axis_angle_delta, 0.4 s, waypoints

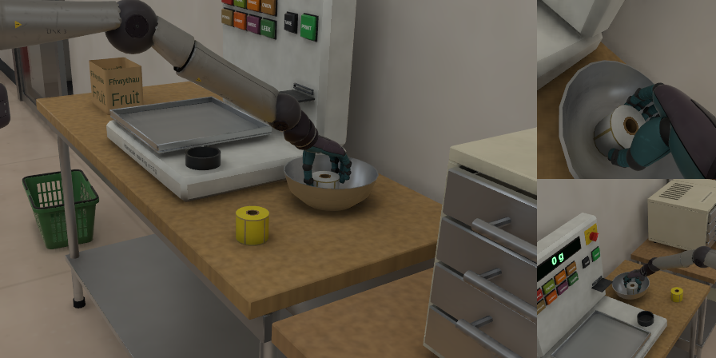R 533 -622 911, 10 -8 -99, 76 -64 13, 62, tips 15 9 124, 21 86 126, 4 87 125, -12 81 121, -27 82 110. Camera -848 -797 1474, 90 20 -38, 23 -97 2

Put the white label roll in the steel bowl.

position: 0.0 0.0 0.1; gripper: 8.9; thumb: 0.0 -1.7 -0.1; index: 0.0 1.5 -0.1; middle: 0.0 1.5 0.0; ring: 0.0 1.8 0.0; little: 0.0 1.3 -0.2
